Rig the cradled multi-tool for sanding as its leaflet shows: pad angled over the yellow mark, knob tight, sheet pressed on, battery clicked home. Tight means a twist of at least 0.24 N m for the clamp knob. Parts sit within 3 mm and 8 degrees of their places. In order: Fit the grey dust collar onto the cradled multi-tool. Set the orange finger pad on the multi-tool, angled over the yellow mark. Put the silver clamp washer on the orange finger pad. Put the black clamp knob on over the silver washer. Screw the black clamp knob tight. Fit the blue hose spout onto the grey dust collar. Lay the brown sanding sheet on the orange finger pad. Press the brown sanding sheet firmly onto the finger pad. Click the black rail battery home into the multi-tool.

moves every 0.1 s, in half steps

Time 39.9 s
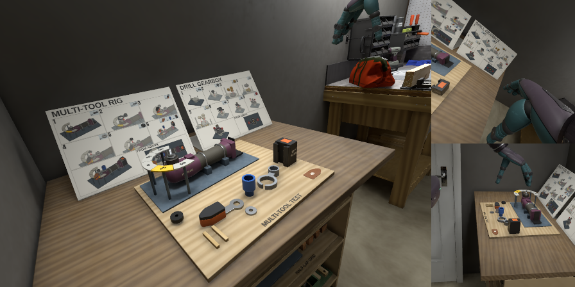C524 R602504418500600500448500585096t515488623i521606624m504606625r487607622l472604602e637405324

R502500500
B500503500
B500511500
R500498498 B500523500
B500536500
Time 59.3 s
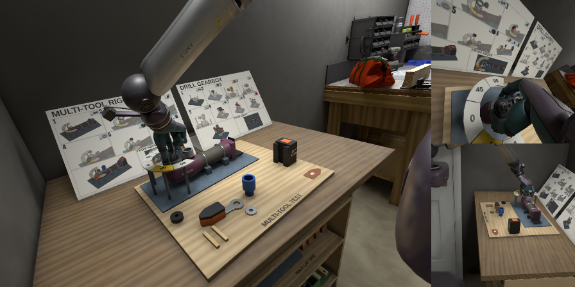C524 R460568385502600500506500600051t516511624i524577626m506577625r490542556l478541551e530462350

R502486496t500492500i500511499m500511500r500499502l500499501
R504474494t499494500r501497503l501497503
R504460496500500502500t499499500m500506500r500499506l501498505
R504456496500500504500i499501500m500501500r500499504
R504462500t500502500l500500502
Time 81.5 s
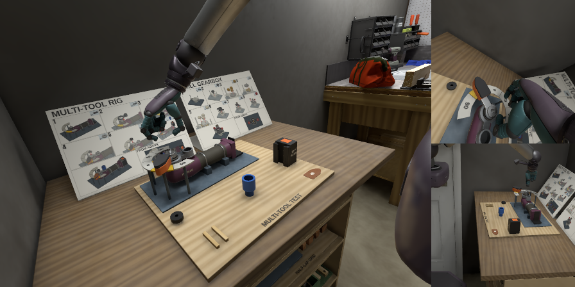C524 R459552384500600500408500460028t517518612i516579616m506543582r490540566l478539559e539452350

Rt499472512i504524509m500552543
Rt500479504i506516502m501554525
Rt498489499m501532506
Rt498496499i503503500m501515500
hold
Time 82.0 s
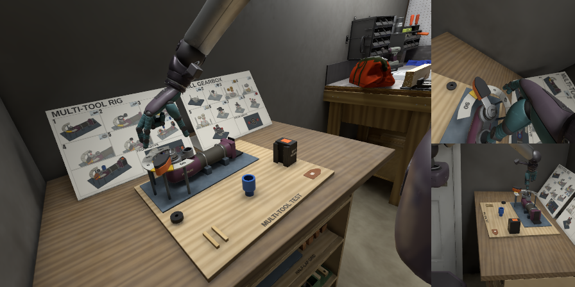C524 R459552384500600500408500460096t516489623i523605624m506603625r490540566l478539559e539452350

hold
R506498482500512500500t500505501i500494501m500494500
R507498466500524500500t500511502i500488501m500488500
R511496448500534500500t500515501m500489500
R515496440500540500500t500512500i500495499m500489500
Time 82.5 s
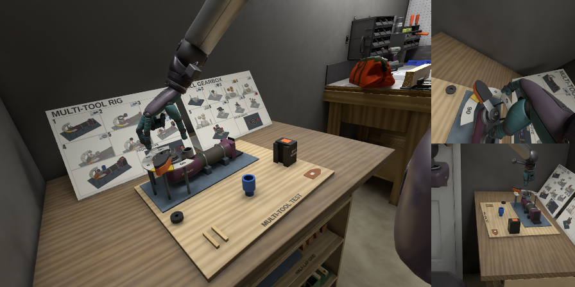C524 R460552381500600500405500469080t515499625i523592627m506595626r490540566l478539559e541448348

R515498436500542500500t500509500i500493499m500488500
R517498436500542500500t500511500i500491500m500488500
R515498434500542500500t500511500i500491500m500488500
R515498434500542500500t500509500i500490500m500495500
R515500434500544500500t500502500i500497500m500496500
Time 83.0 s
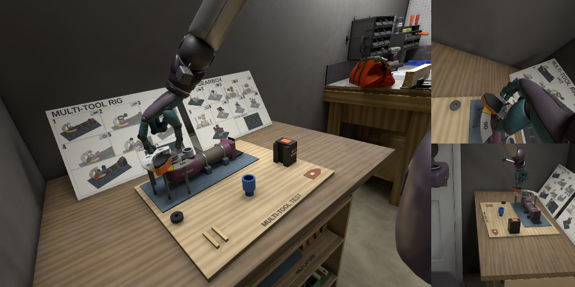C524 R462552368500600500400500496049t515515625i523580626m506578626r490540566l478539559e544438342

R517500436500544500500t500498500m500499500
R517502434500544500500t500506499i500497499m500495499
R517504434500544500500t500502500i500497500m500499500
R515510436500542500500t500508499i500495499m500496499
R515516438500540500500t500499500i500499500m500501500
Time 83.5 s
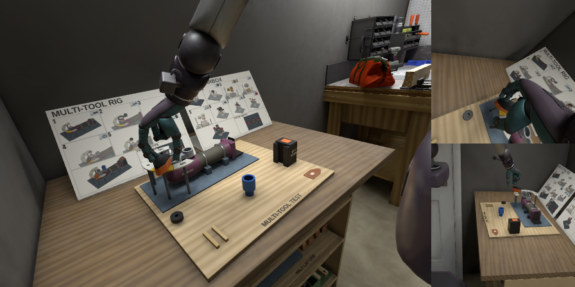C524 R464553356500600500403500525041t515519624i523576625m506575625r490540566l478539559e545432336

R515526444500538500500e496508510
R513534450500532500500e496524524
R511546462500526500500t500498500i500501500m500501500
R508554474500518500500
R506560484
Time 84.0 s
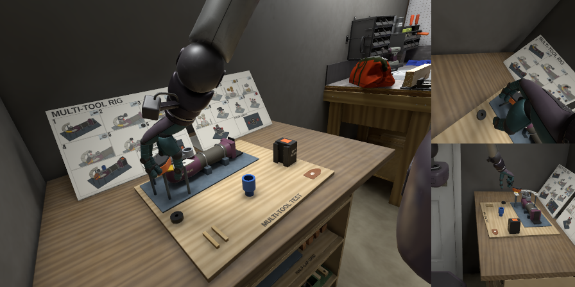C524 R466560347500600500410500544044t515517624i524576625m506576625r490540566l478539559e544436341

R504562490500506500500
R504564494
R504564496
R504566498
R502564498
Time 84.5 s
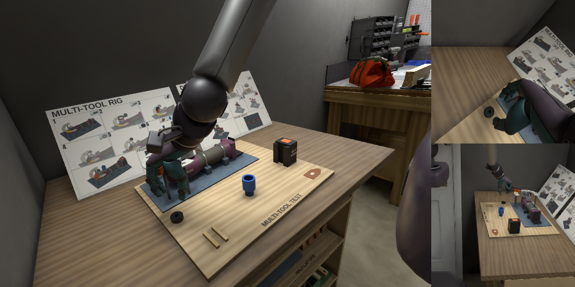C524 R467572346500600500412500547044t515517624i524576625m506576625r490540566l478539559e542448349

R502562498
R502554498
R502540498e498548524
R504524500
R502512500
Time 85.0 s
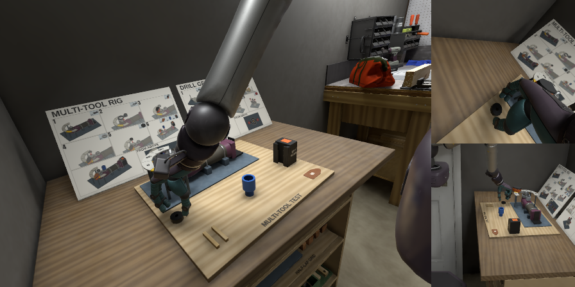C524 R466582346500600499412500547044t515517624i524576625m506576625r490540566l478539559e541458354

hold
hold
hold
hold
R504508500500496500500
R504516500502492500500
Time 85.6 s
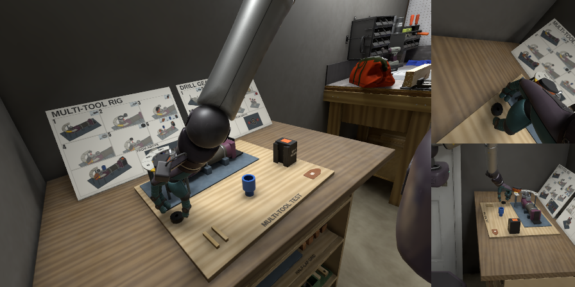C524 R466583346500600500411500546044t515517624i524576625m506576625r490540566l478539559e541460355

R504526500502492500500
R502526500t500505500i500495500m500495500
R502522498
Rt500505500i500495500m500495500
R502506500t500504500i500495500m500495500
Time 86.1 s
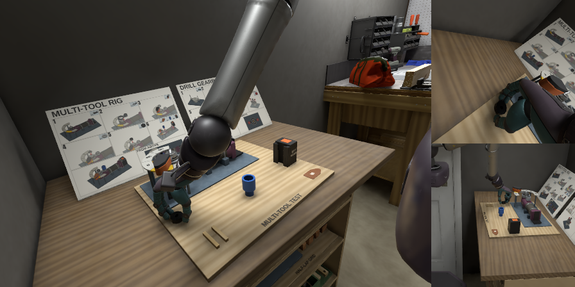C524 R466588346500600500410500543033t515522624i524571625m506570625r490540566l478539559e540464356

Rt500504500i500495500m500496500
Rt500504500i500495500m500495500
Rt500504500i500495500m500495500
Rt500501500i500499500m501500500
Rt500510498i500497499m500498499r500500499l501501499
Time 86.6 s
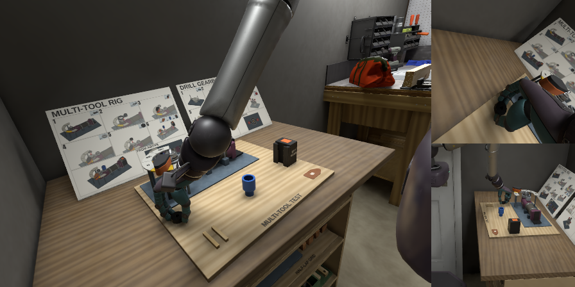C524 R466588346500600500410500543027t515524625i524566626m507567625r490540566l478539559e540464357

Rt501518495i499493498m499494497r500500497l501501498
R502496498t502522493i499490497m499490496l501500497
R504474498t502520494i498490497r500500497l501500497
R504448498t502520494i498488496m500489496r500500497
R502408498l500500498
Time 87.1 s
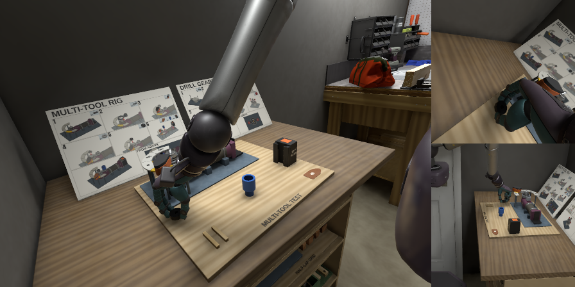C524 R467584346500600501410500543024t515527624i524566625m506566625r490540561l479539555e541462356

R502378500r500500497l500500498
R502358502e519358420
R502352510498504500500r500501497l500501498
R497368538498522500500
R489390574498542500500
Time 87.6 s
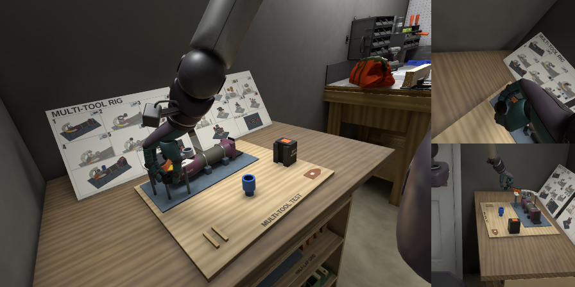C524 R467559349500600500412500548024t516527624i524565625m506566625r490541557l479540552e543437341

R480424608500562500500i498489497r500501499l500501499e440436391
R474450632500574502500e425474417
R472474644502580502500e429512461
R476492644502580502500r499501499l500501499e442538499
R482510620500568500500e456550523
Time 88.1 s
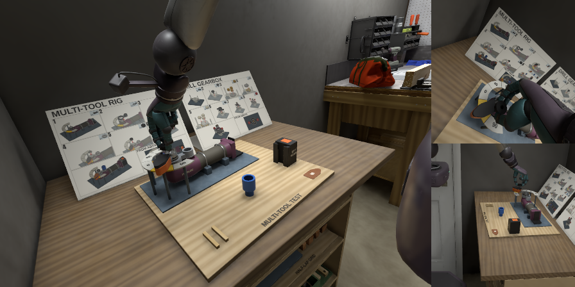C524 R461552374499600500444499583024t516527624i523566625m506566625r490542556l478542551e532431327

R492522590500552500500e464550529
R495522554500532500500
R498516528500518500500
hold
hold
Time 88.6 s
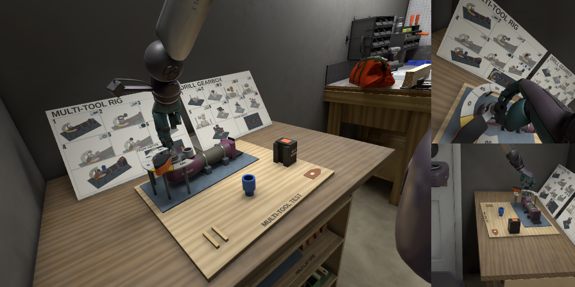C524 R460555384500600500460500592024t516527624i523566625m506566625r489543556l478542551e527438331

hold
hold
R504502500
R502506500t500520494
R502510500
R502512500
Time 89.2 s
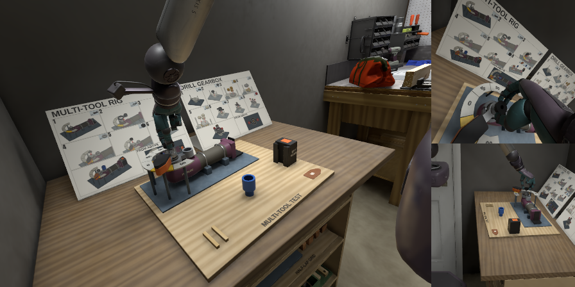C524 R460556384500600500460500592024t515527624i523566625m506566625r489543556l478542551e527439332

R502514500
R504512500
R504510500
hold
hold
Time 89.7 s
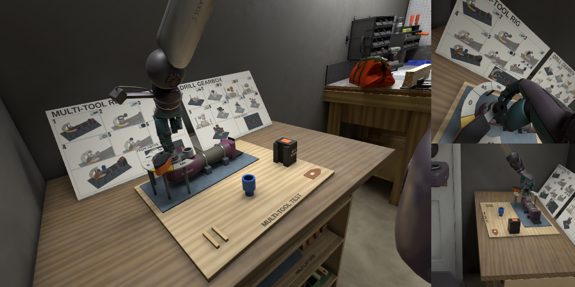C524 R460558384500600500460500592024t515527624i523566625m506566625r489543556l478542551e525440332

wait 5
R506500498
hold
hold
hold
R504500498500520500500
R504500498500542500500
R504500500500576500500
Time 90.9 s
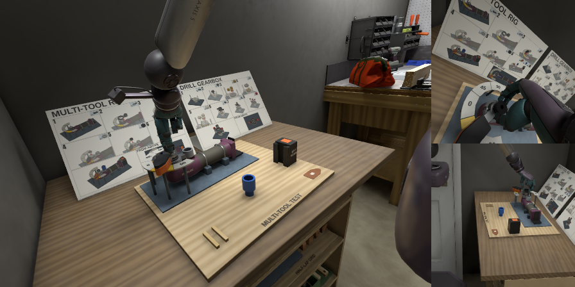C524 R460558384500600500467500594024t515527624i524566625m506566625r489543556l478542551e524440331

R504500500500602500500
R504500500500620500500
R504500500500628500500e434570489
R504500498500632498500
R504500498500630498500t503521494
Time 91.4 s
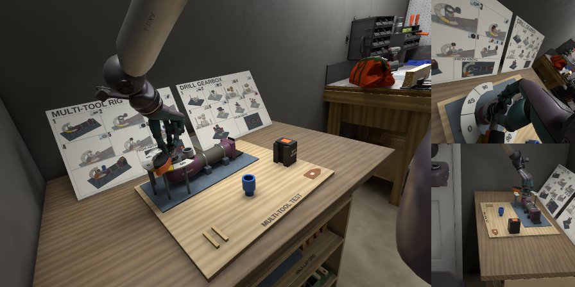C524 R460559384499600501539500592024t514526624i523565625m506565625r489543556l478542551e514450329

R504500496498614498500
R504498496498590500500
R504498496500560500500
R504500496500532500500
hold
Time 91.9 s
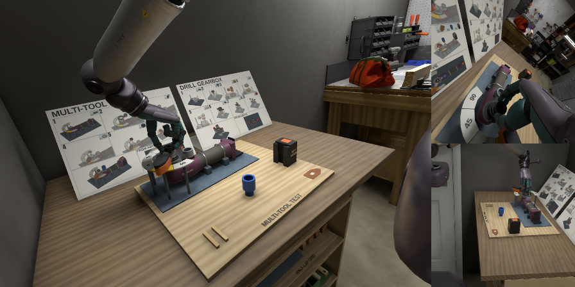C524 R460559384500600500583500556024t515526624i523565625m506565625r489543556l478542551e508463331

hold
hold
hold
R504496498t500511497i499494498m500495498
R504492498t499500500i500499500m500499500
R504488498500494500500t500498500i500502500m500502500
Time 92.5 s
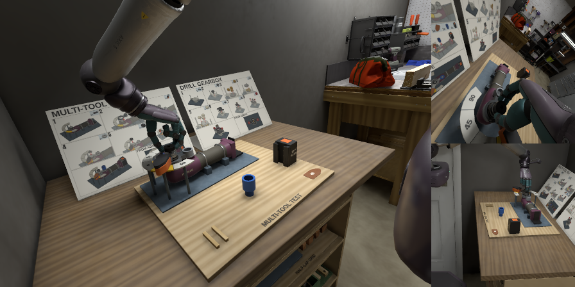C524 R460558384500600500584500555025t516526624i524566625m506566625r489543556l478542551e507464331

R502486498500484500500t500496500i500504500m500504500
R502484498500464500500t500494500i500507500m500507500r500499502l500499501
R502486500500440502500t499495500i500507500r501497503l501497503e518442486
R504492500500406502500t499498500i500504500r500498506l500499504
R504494500500376500500i500501500r500499504l501499503
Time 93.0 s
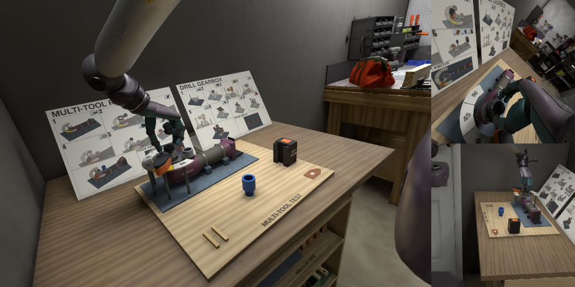C524 R460556384500600500567500574040t515519624i524575626m506573625r490540560l478540554e510456329

R506496498500354500500r500500503l500501504
R504498496500344500500i500499500r500500502l501499504
R504500494500340500500r500500502l501499504
R504502492500342500500t500505500i500494500m500495500r500500503e579452531
R506506492500360500500e571474539
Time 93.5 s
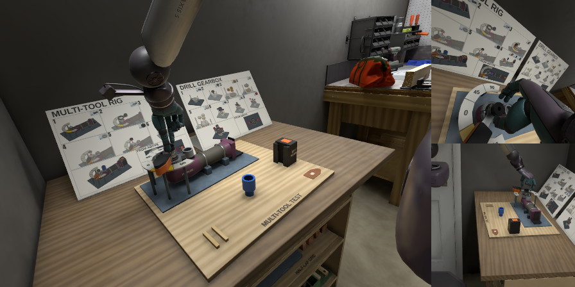C524 R460556385500600500475500597037t515521624i524572626m506572625r490540564l479539559e524440331

R506508492500388500500t500505500i500494500m500495500e561492545
R504506496500428502500t500504500i500494500m500495500e541502535
R502504498500466502500t500504500i500499500m500495500
R502502498500490502500t500504500m500501500
R502502496500508502500t500504499i499494499m500498499
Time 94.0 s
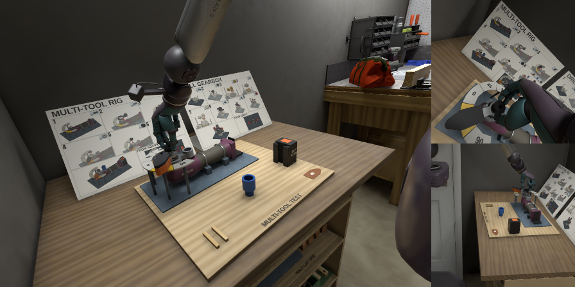C524 R461558384500600501432500574027t516527625i524569626m506567626r490540566l479539560e531439336

R502502498500530502500t500511497i499489498m500494498r500501498l500500498
R500502498500556500500t501518494i498486496m500489496r500500497
R500502498498592500500t502520494i498486496m500489496r500500497l501500497
R502500500500624500500r500500497
R502500500500648500500t504520494r500500497l501501497
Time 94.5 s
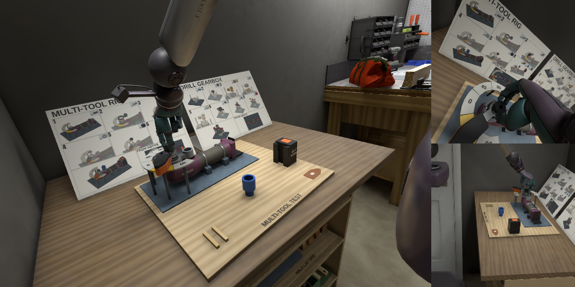C524 R460558384500600500465500594023t514528624i525566626m506566625r490540562l479539557e525440331

R502500500500660500500r500500497e418570477
R502500498500664500500i498489497r500500497l500500498
R502500498500662500500t505522493i498490497m500492497r500501497l500500498
R502500496500642500500
R502500496500614500500
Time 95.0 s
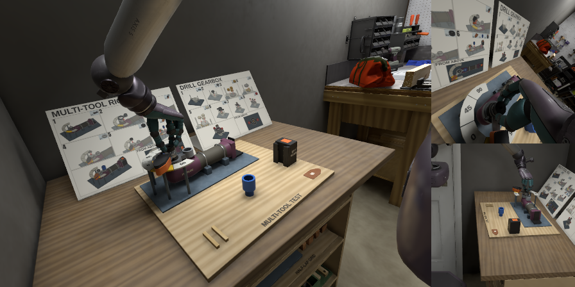C524 R460558384499600500561500579023t513526624i524564625m506565625r490541558l479540553e511455329

R504500496500576500500t507522493r499501499l500501498
hold
hold
Rr500501499l500501499
hold
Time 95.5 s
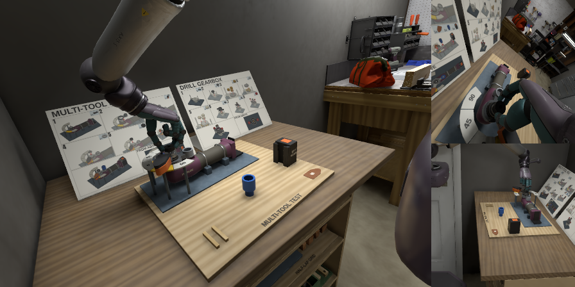C524 R460558384500600501583500556023t515527624i524566626m506565625r490542557l478541551e508463330

hold
R502498500t503516496i498491498m500493498r500501500
Rt501506499i499497499m500498499r499500500
R502494500500496500500t500499500i500501500m500501500r500499500
R502492500500486500500t500497500i500503500m500503500
R502490500500466500500t500495500i500505500m500505500
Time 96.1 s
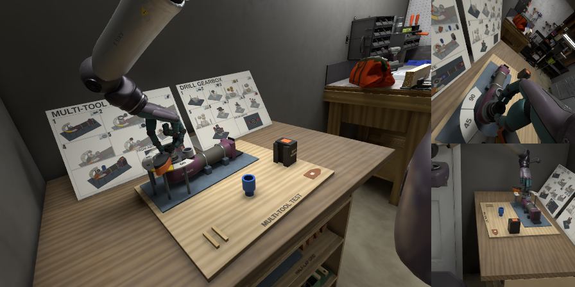C524 R460557384500600501581500558029t515524624i524568626m506568625r490542556l478542551e508462330

R504488498500442500500t501493500i500508500m500508500r500498503l500499504e518442486
R504492498500408500500t500496500i500505500m500505500r500499506l500499503
R504494498500376500500l501498505
R506496498500354500500r500500503l500500503
R506498496500344500500r500500502l500500503
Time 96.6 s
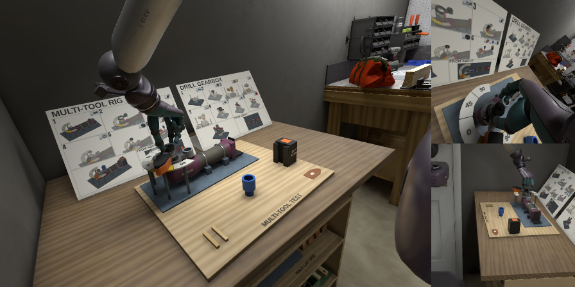C524 R460556385500600501527499596040t515519624i524574626m506574625r490540562l478540556e515448329

R506500494500338500500r500500502e578430515
R504502492500342500500t500505500i499493499m500496500r500500504l501499503
R506506492500360500500r500500503
R506508492500388500500t500505500i500494500m500496500
R506506496500430500500t500504500i500496500m500496500
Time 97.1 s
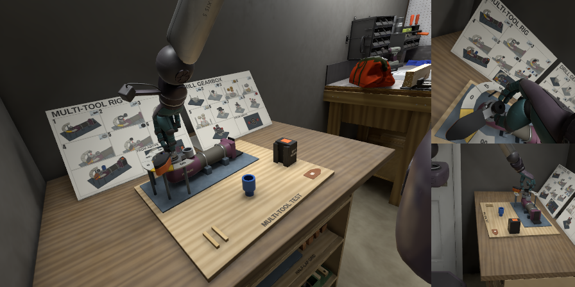C524 R461557384501600500439500580030t515525624i524569626m506569625r490540566l479539559e529439334

R504504498500466502500t500504500i500501500m500496500
R502502498500492502500t500504500m500501500
R502502498500506502500t500501500i500497500m501500500
R500500498500528500500t500507498i499492499m500496499r500500499l500500499
R500500500500554500500t501515495i499489497m500491497r500500497l500500497
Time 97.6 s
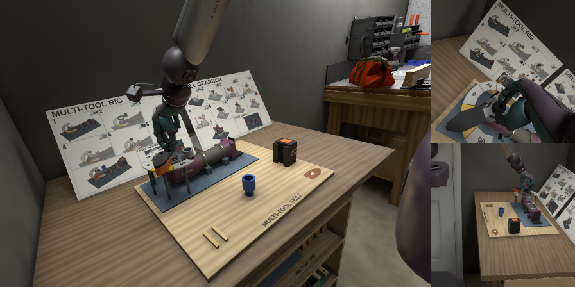C524 R461558384500600500438500578026t515528624i524568626m506568625r490540565l479539559e530439335

R500500500500592500500t502520493i498488496m499489496l501500497e443512463
R502500500500624502500i498489497r500500497
R502500500500646502500t504520494r500500497l501501498
R502498500500658500500l501501498
R502498500500662500500m500492498r500500497l500500498
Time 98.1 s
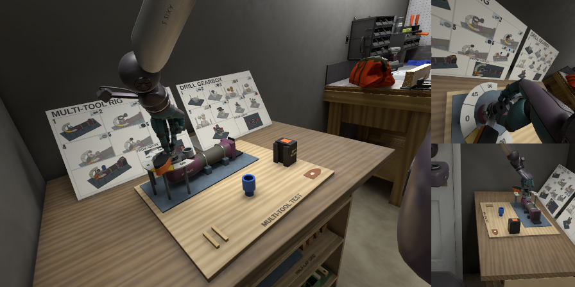C524 R460558384499600500515500599024t513527624i524565625m506566624r490540561l479540555e519444329

R504500498500660498500l500500498e424606497
R504500496500640498500t505522494r500501497l500500498
R504500496498614498500
R504500496498574500500t506522493r500501498l500501498
hold
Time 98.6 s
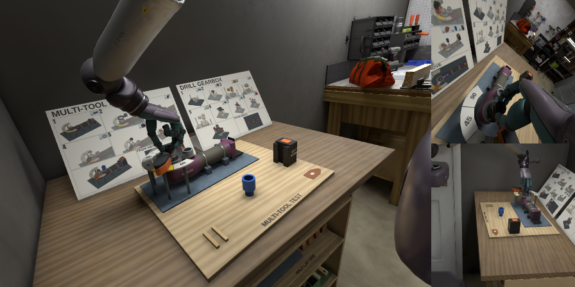C524 R460558384500600500581500559024t514527624i524566625m506566625r490541557l479541552e508461330

R504500498500518500500
Rm500492497r499501499l500501499
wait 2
R504498500t502516496i499492498m500494498r500501500
R504496500t501505499i500497500m500498500
R504492500500494500500t500499500i500501500m500501500r500499500
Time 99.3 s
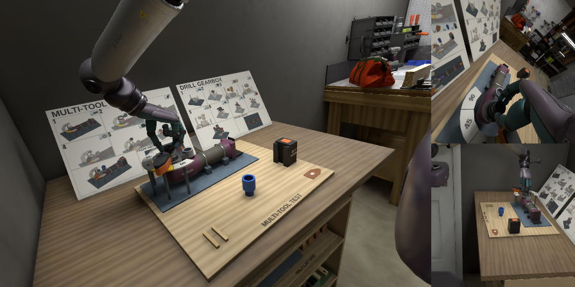C524 R460558384500600501584500555025t515527624i524567626m506566625r490542556l478542551e507463330

R504490500500486500500t500497500i500503500m500503500r500499500
R504488500500466500500t500496500i500505500m500505500
R504488500500442500500t500494500i500506500m500507500r500499504l500500503
R504492500500406500500m500504500l500499503e536420485
R504494498500376500500t500498500r500499507l501498506e550406487
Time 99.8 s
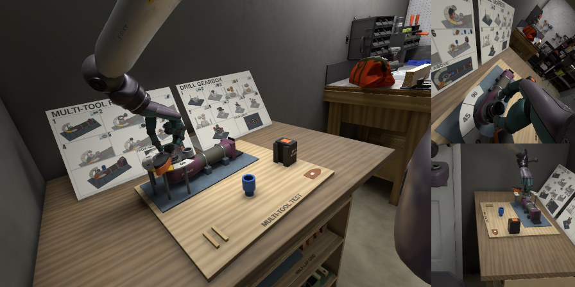C524 R460557384500600500572499570037t515521624i524573626m506573625r490541559l478541552e510456329

R504496498500354500500l500499503
R504498496500344500500r500500504
R504500494500340500500r500500502l500500502
R504504492498342500500t500505500i500494500m500496500r500500502l501499503e579452531
R506506490498360500500l501499503
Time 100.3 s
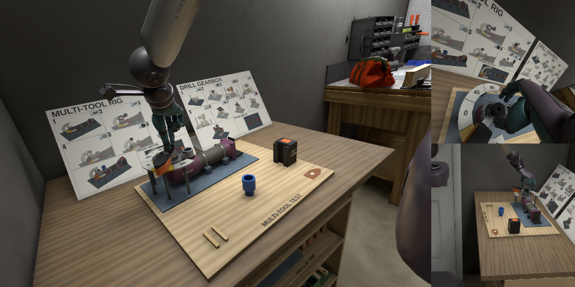C524 R460557385500600501475500597037t515521624i524573626m506573625r490540565l478540558e524440330

R506508492500388500500t500505500i500494500m500496500
R506506496500428502500t500504500i500494500m500496500
R504504498500466502500t500504500i499499500m500496500
R502502498500490502500t500504500m501501500
R502502498500508502500t500504499i499494498m500498499
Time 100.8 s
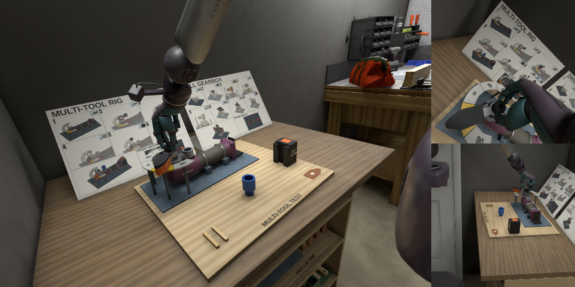C524 R461558384500600500432500574027t515527625i524569626m506569625r490540566l479539559e531439336

R502502498500530502500t501511497i499489498m500494498r500500497l500500498
R500502500500556500500t502518494i499486496m500489496l501500497
R500502500500592500500t502519494r500500497
R502500500500626500500r500500497l501501497
R502500500500648500500t504520494i498489497r500500497e421548467
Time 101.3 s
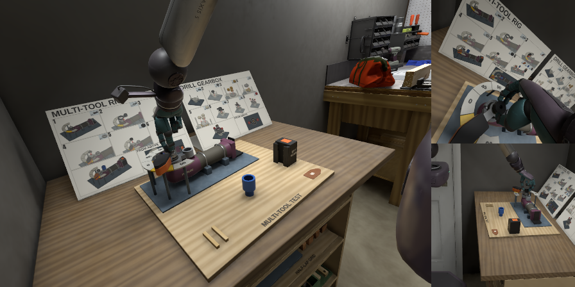C524 R460558384500600500465500594024t513527624i525566625m506567624r490540562l479539556e525440331

R502500500500660500500r500500497l500500498
R502500498500664500500m499492498r500500497l500500498
R504500498500660500500
R504500496500642500500t506521494i498492498r500501498l500501498
R504500496500614500500
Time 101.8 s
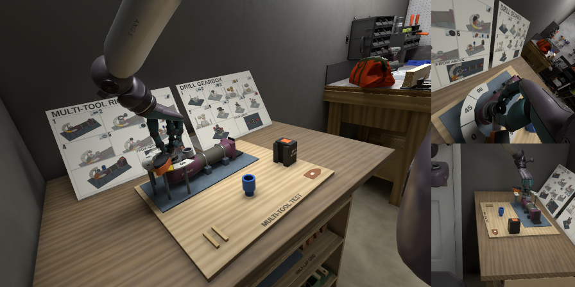C524 R460558384499600500561500579024t513527624i524565625m506566625r490540558l479540553e511455329

R504500496500576498500t507522493r500501498
Ri498491497l500501499
hold
Ri498489497r499501499l500501499
hold
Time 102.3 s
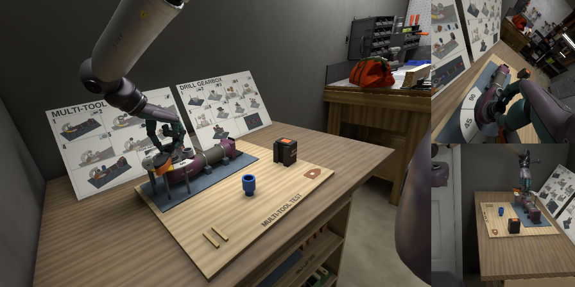C524 R460558384500600500583500556024t516527624i524566625m505566625r490541557l478542551e507463330

hold
R504498500t502516496i499491498m500494498r500501500
Rt501505499i500497499m500498499
R504494500500496502500t500499500i500501500m500501500r500499500
R504492500500486502500t500497500i500503500m500503500r500499500
R504488500500466502500t500496500i499505500m500505500e510462490
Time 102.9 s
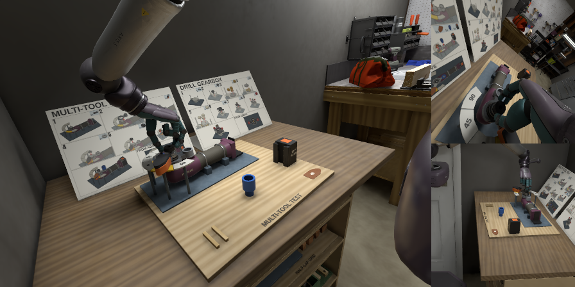C524 R460558384500600500581500558030t515524624i524569626m505568625r490541556l478542551e508462330

R504488498500442500500t500495500i500506500m500507500r500500503l500498504e518444486
R504490498500408500500m501504500r500499504l500499503e534420483
R502494498500376500500i500502500r500499507l501498505e550406487
R504496498500354500500l501500503
R504498496500344500500r500500504l500500503
